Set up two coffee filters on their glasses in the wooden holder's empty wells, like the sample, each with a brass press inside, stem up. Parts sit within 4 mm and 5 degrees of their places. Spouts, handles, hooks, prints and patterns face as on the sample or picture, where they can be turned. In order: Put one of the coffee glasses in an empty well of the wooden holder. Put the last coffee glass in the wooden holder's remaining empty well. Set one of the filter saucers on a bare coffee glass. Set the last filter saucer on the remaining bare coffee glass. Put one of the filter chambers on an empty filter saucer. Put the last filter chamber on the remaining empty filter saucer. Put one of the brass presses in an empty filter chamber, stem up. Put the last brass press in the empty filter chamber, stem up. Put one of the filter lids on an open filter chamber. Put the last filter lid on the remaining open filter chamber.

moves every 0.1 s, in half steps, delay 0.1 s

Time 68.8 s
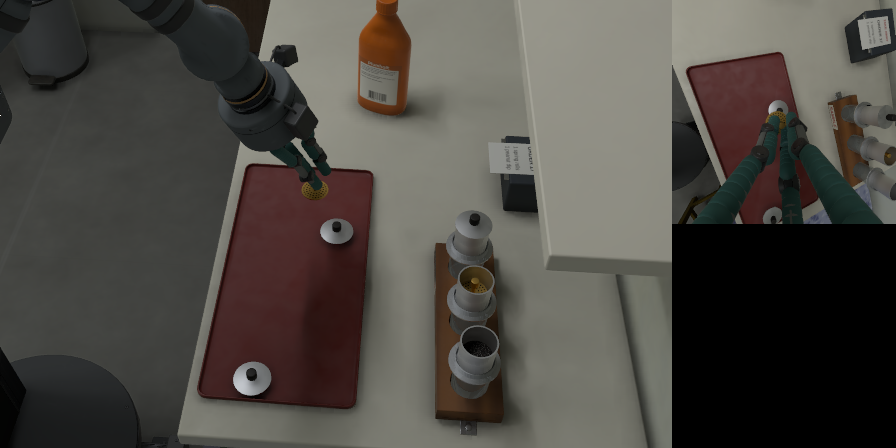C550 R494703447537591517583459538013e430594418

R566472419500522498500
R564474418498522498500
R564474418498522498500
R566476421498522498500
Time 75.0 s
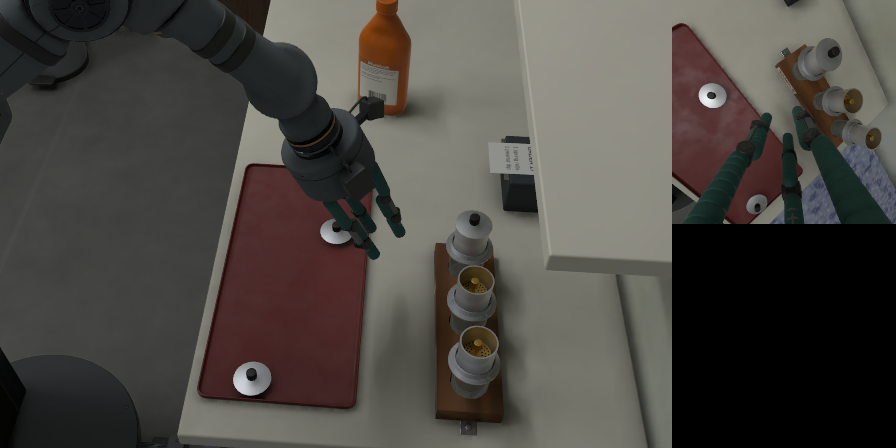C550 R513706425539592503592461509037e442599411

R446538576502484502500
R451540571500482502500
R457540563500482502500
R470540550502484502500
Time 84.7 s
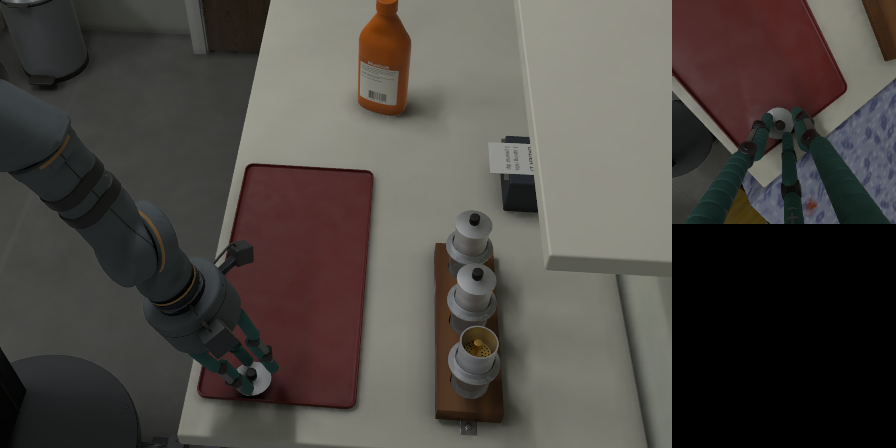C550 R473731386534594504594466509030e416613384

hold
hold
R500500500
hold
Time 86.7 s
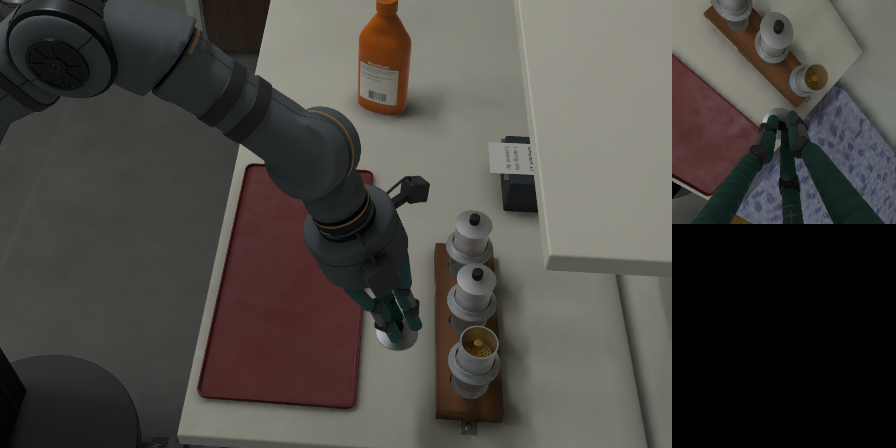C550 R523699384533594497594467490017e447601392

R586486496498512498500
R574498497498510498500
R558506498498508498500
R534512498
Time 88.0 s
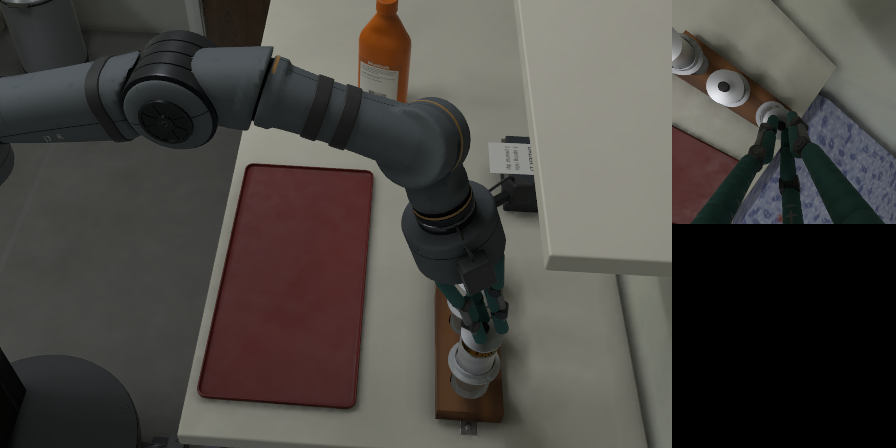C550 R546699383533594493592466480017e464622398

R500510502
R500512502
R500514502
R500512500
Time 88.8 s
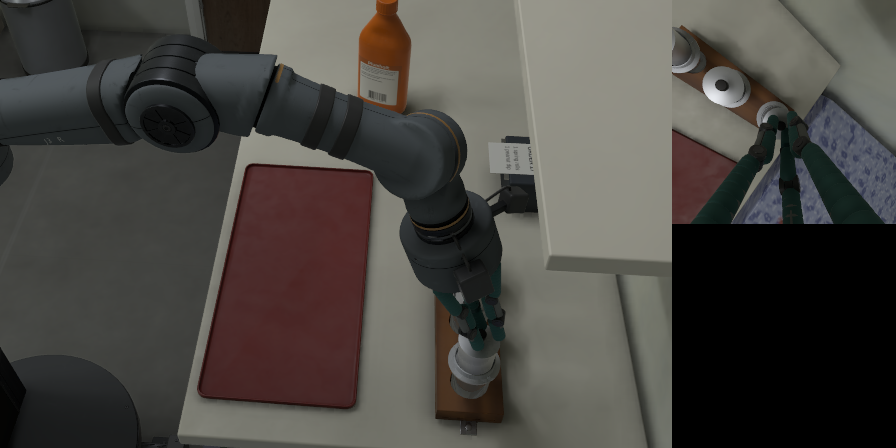C550 R546703383533594493592466480017e464623398

hold
hold
R500500500500500500510
hold
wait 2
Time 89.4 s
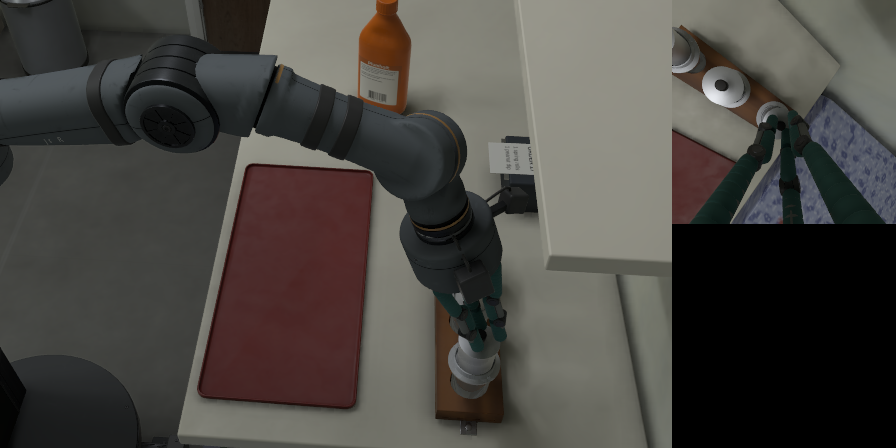C550 R546703383533594493592466480022e464623398

hold
hold
R496486502
R490470503
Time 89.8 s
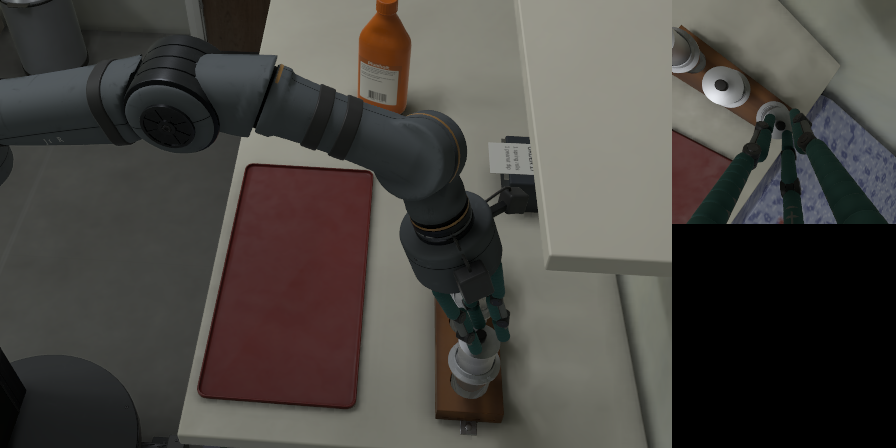C550 R546703383533594493592466480027e464623398

R478456504
R466446506500500500540
R447442512500500500540
R433448517500500500540
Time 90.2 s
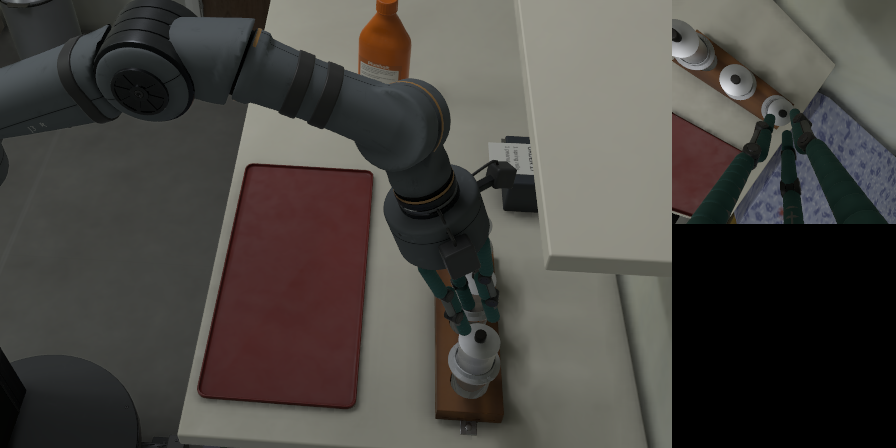C550 R540692384534594492592465480027e459613398

R427458517502500502540
R429470515502500502540e440444496
R441482514500500502540e450460496
R453490511500500502540
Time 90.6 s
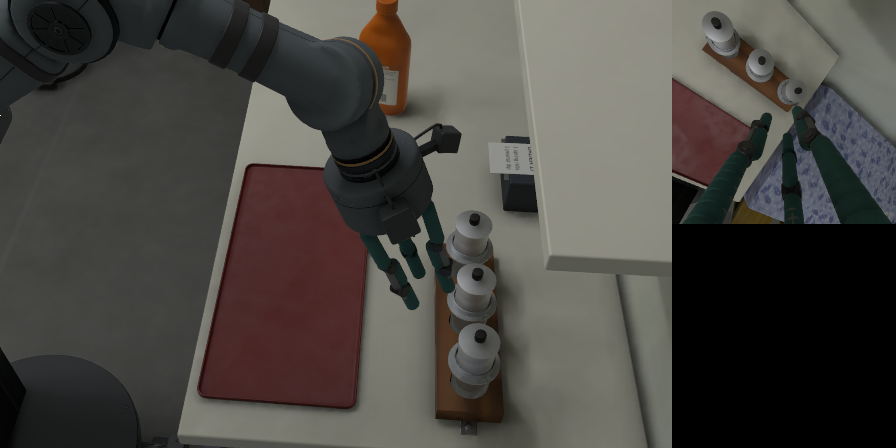C550 R524684388534594493591465480041e446596398

R467494508502500502540
R479498507502500502537
hold
hold
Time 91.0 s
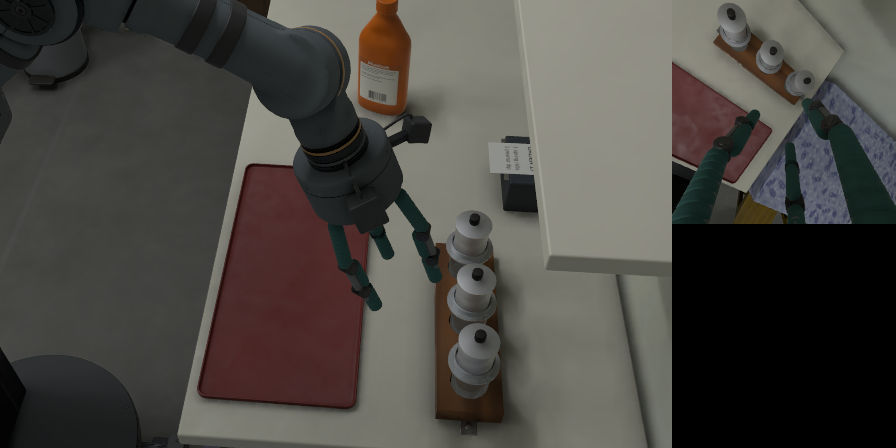C550 R518683389534594493592465480076e439591397

R500502500
hold
hold
hold
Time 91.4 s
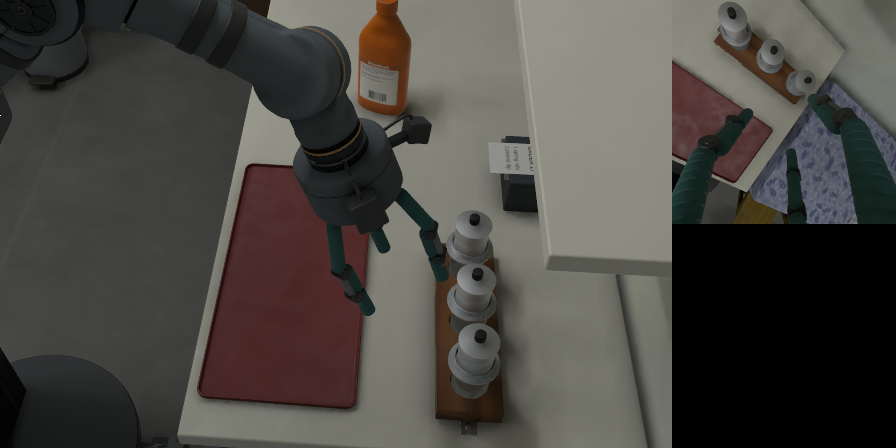C550 R518683389533594493592466480091e439591398

hold
hold
hold
hold
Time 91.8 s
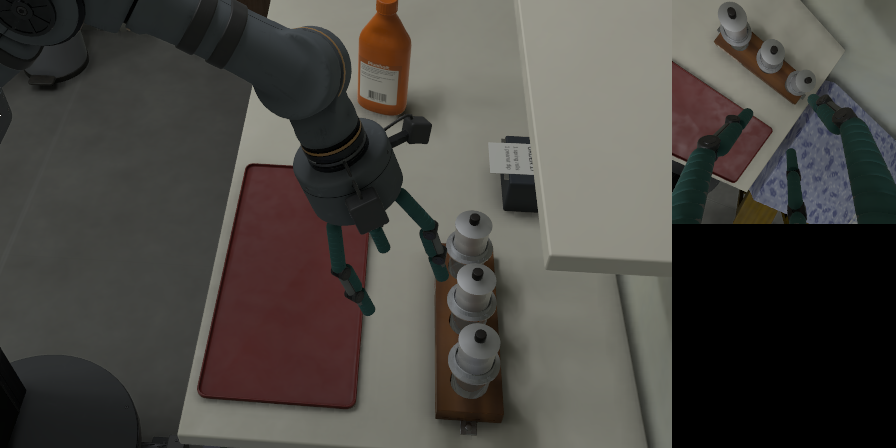C550 R518683389533594493592466480091e439591398

hold
hold
hold
hold
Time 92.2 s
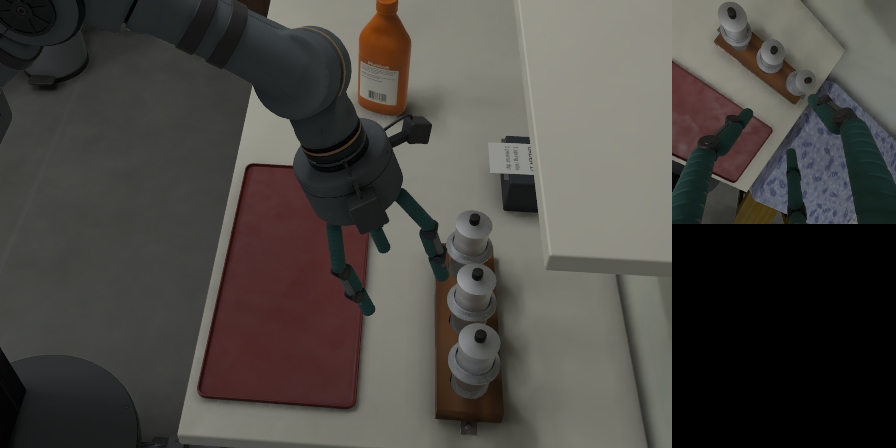C550 R518683389533594493592466480091e439591398

done
